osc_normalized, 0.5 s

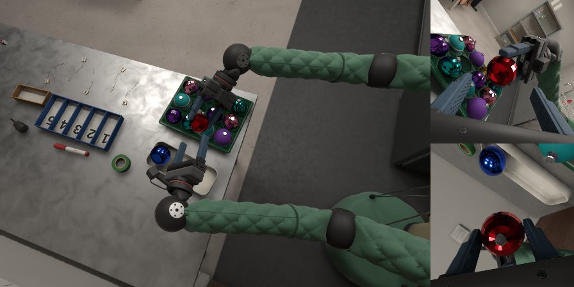R 977 78 172, 19 90 -40, -69 -17 -71, 59. L 960 157 187, 23 -95 -21, -69 -31 65, 84. Camera 761 349 904, 19 -28 -94, -90 -42 -5

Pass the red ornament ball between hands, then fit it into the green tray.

[0.120, -0.172, -0.044, -0.561, 0.005, -0.018, -0.02, -0.084, 0.350, 0.166, 0.000, 0.000, -0.001, -0.52]
